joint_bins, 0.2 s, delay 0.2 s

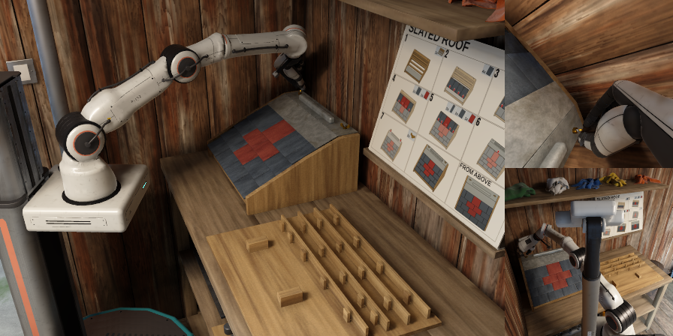R joints -36 59 37 28 71 -137, 668 627 249, 42 37 -83, -61 79 4, 3, tips 21 49 177, 23 84 178, 9 62 106, -14 57 94, -30 55 85. Torso joints 575. Base. Camera 689 -1356 928, -9 88 -46, 100 8 -4

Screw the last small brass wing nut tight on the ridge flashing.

127 127 131 128 123 134 7 128 128 128 128 128 128 128 128 128 128 128 128 128 128 128 128 128 128 128
